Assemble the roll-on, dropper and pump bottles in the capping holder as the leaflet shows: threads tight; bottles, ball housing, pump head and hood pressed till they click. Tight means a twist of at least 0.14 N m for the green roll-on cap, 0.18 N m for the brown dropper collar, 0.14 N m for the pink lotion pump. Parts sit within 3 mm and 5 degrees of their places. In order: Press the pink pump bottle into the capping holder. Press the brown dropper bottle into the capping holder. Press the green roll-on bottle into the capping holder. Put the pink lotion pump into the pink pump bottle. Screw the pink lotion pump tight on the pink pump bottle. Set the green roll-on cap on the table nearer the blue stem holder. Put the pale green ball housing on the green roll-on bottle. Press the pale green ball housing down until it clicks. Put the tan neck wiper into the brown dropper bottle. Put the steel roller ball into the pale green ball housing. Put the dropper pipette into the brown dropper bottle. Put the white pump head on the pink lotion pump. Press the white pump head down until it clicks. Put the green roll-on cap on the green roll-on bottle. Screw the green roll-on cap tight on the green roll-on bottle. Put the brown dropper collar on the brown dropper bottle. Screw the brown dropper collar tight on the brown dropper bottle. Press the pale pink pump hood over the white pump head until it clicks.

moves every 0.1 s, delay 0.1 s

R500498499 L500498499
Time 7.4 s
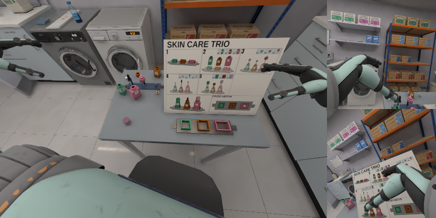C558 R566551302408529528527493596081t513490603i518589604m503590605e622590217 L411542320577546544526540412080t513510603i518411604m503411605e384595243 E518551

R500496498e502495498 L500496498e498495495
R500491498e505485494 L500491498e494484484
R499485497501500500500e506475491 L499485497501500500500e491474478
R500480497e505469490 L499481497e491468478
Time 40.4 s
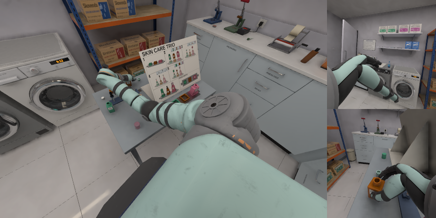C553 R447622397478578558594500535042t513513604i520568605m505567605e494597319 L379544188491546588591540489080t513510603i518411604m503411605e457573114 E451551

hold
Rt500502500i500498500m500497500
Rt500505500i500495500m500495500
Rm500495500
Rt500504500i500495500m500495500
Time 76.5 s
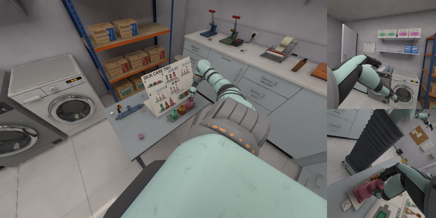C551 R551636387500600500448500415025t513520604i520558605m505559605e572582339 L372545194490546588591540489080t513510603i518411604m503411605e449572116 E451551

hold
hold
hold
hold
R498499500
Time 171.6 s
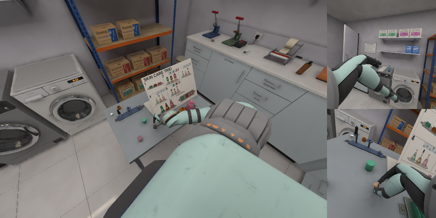C551 R487655343472596490465500594006t512525604i513551606m505537557e580594326 L372546194491546588591540489080t513510603i518411604m503411605e450572117 E451551

R497495499507492484500t502507499m500501499
R496496499507493485500
R496499499507493485500
R496502499508492485500e480508506
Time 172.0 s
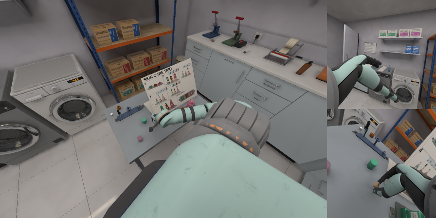C551 R487653343496600498454500589007t513525605i513551606m505537556e573596330 L372546194491546588591540489080t513510603i518411604m503411605e450572117 E451551

R497503499509492486500e481508504
R498503499509493486500
R498503499509493486500
R498503499510493486500
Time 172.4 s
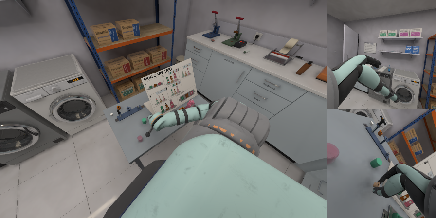C551 R486655343518598512444500583007t513525605i513551606m505538556e565600331 L372546194491546588591540489080t513510603i518411604m503411605e450572117 E451551

R499504498510493486500
R499503498510492487500
R499503499511492487500
R499503499511493488500e486506498
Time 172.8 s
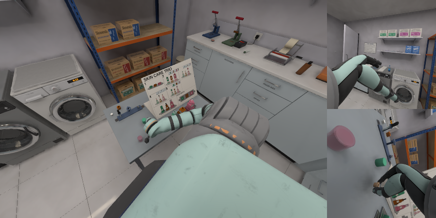C551 R486656343535589530435500576007t513525605i513551606m505538556e558605330 L372546194491546588591540489080t513510603i518411604m503411605e450572117 E451551

R499504499511493488500
R499505499511493489500
R500507499507495494500
R500508500502498498500t499507498
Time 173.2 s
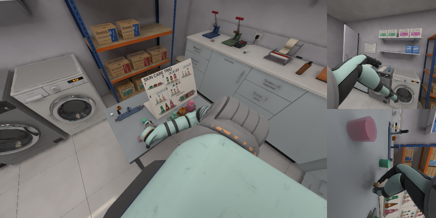C551 R486658343545575548427500568007t513525605i513551606m505538556e552608328 L372546194491546588591540489080t513510603i518411604m503411605e450573117 E451551

R501505501
hold
hold
hold
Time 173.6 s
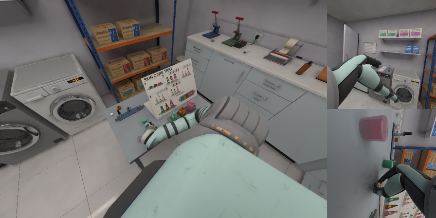C551 R486660343546573551426500567007t512525605i513551606m505538556e551608328 L372546194491546588591540489080t513510603i518411604m503411605e450573117 E451551

hold
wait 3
Rt501503499i501497499
Rt501500500i500499500
Rt500499500i500501500
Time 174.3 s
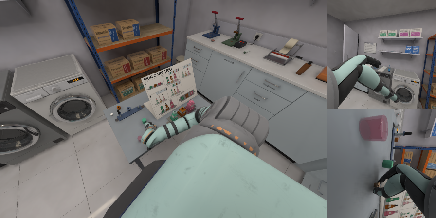C551 R486660343546573551426500567007t512525605i513552606m505538556e551608328 L372546194491546588591540489080t513510603i518411604m503411605e450573117 E451551

Rt500498500i500502500
Rt500498500i500502500
Rt500497500i500503500
Rt500493500i499509500m500500502
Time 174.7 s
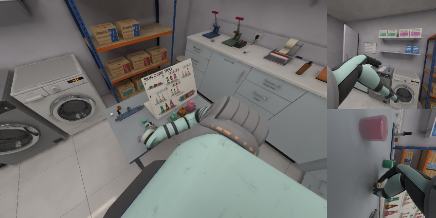C551 R486660343546573551426500567010t512523605i513554606m505538556e551608328 L372546194491546588591540489080t513510603i518411604m503411605e450573117 E451551

Rt500494500
Rt501496500
Rm500500502
hold
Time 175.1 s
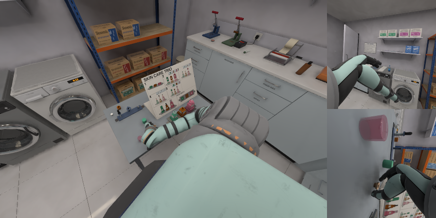C551 R486661343546573551426500567020t512517605i512561606m505537558e551608328 L372546194491546588591540489080t513510603i518411604m503411605e450573117 E451551

Rm500500502
Rm500500502
hold
Rm500500502
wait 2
R501492501498501502500
R501485501495503505500m500499501
R502487502492504508500
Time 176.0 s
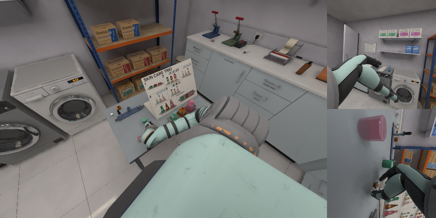C551 R486659343545574549426500567020t513517605i512562606m505537561e552608328 L372546194491546588591540489080t513510603i518411604m503411605e450573117 E451551

R503492503489505511500e513489508
R504494504488506513500e515486510
R504495504488507513500e516486508
R504496503488507513500
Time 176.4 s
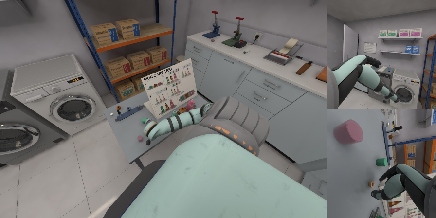C551 R487656343536587534431500573020t513517605i512562606m505536562e558603331 L372546194491546588591540489080t513510603i518411604m503411605e450573117 E451551

R504496503488506514500
R504496504489506515500
R504497504489506515500
R505498503489506514500
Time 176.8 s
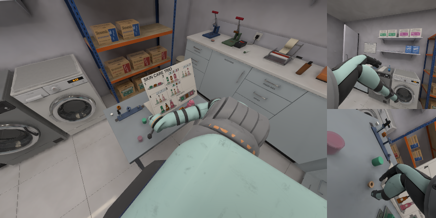C551 R488655344519597515439500579020t513517605i512562606m505536562e566597333 L372546194491546588591540489080t513510603i518411604m503411605e450573117 E451551

R505498503490506515500
R505498503490506515500
R505498503490506515500
R504499503491506516500e518487496
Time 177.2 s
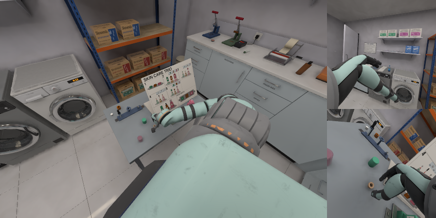C551 R489654344497600498447500585020t513517605i512562606m505536562e575590333 L372546194491546588591540489080t513510603i518411604m503411605e450573117 E451551

R504499503492507516500
R504499502492507516500
R504500502492506516500
R505500502493506517500
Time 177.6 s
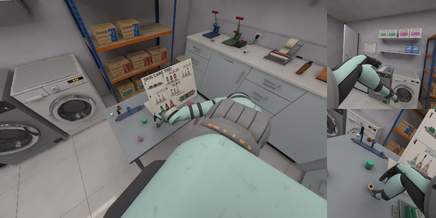C551 R490654345473595486455500590020t513517605i512562606m505536562e582586330 L372546194491546588591540489080t513510603i518411604m503411605e450572117 E451551

R505500502494506516500
R503499501496503509500
R501499501498501503500
hold
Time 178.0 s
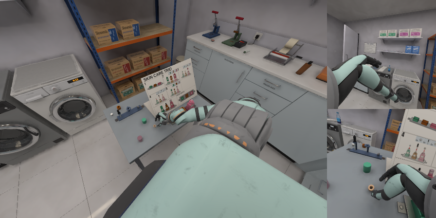C551 R491654345453586480462500592020t513517605i512562606m505536562e588587324 L372546194491546588591540489080t513510603i518411604m503411605e449572117 E451551

hold
hold
hold
hold
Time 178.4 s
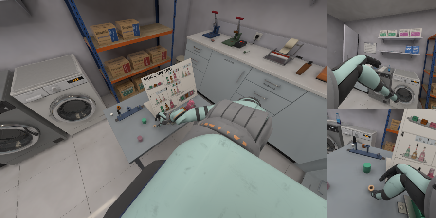C551 R491654345453586480462501593020t513517605i512562606m505536562e588587324 L372546194491546588591540489080t513510603i518411604m503411605e450572117 E451551

R499499500
hold
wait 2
R495507499t500502499i500496499
R491515497501500500500t500507499i501492499m500500499
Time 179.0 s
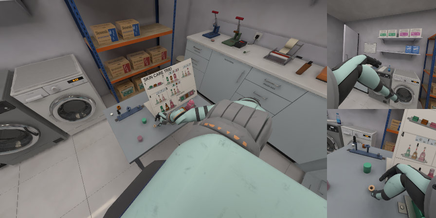C551 R491654345453586480462501593020t513517605i512562606m505536562e588587324 L372546194491546588591540489080t513510603i518411604m503411605e450572117 E451551

R491515497t500503500i500496500m500501500
R493511498t500502500i500498500
R496506499t500504499i500495499m500500498
Rt500501500i500501500m500500501
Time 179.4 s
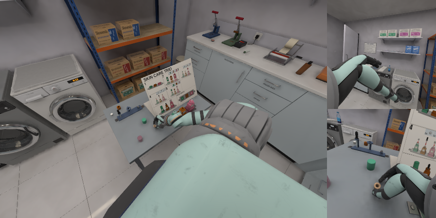C551 R487660344453586481462500593014t513521604i513557605m506537562e584594321 L372546194491546588591540489080t513510603i518411604m503411605e450572117 E451551

Ri500501500m500500501
Rt500500501i500499501
Rt500503500i500496500
Rt500504500i500495500
Rt500505500i501494500
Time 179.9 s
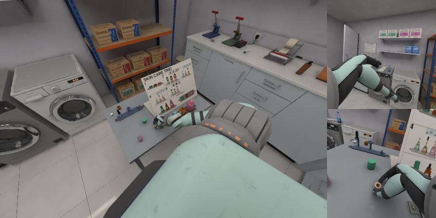C551 R487660344453586481462500593011t513523604i513555606m506537563e584594321 L372546194491546588591540489080t513510603i518411604m503411605e450572117 E451551

Rt500504500i501495500
Rt500501499i500497499
Rt500505499i500495498m500500497
Rt500505498
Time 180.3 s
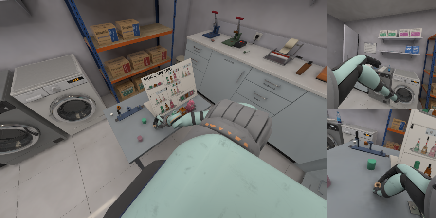C551 R487660344453586481462500593007t513525605i513552606m506537563e584594321 L372546194491546588591540489080t513510603i518411604m503411605e450572117 E451551

Rt501507499i501494499
Rm500500497
hold
Ri501494498m500500497
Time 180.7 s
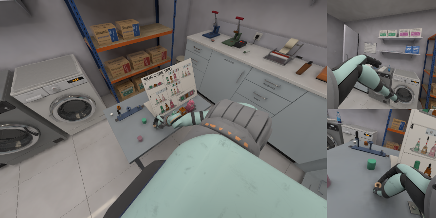C551 R487660344453586481462500593006t513525605i513552606m506537559e584594321 L372546194491546588591540489080t513510603i518411604m503411605e450572117 E451551

hold
R500498501
R500492501
R500484500500501500500e503490507
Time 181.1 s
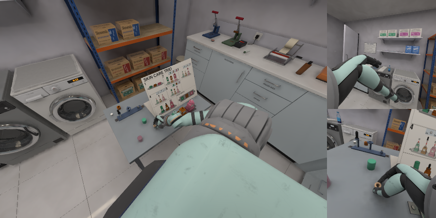C551 R487660344453586481462500593006t513525605i513551605m506537557e584594321 L372546194491546588591540489080t513510603i518411604m503411605e450572117 E451551

R500475500500502498500e504486509
R502468502501503496500e505484509
R508462505502505495500e507477511
R515459508502506493500
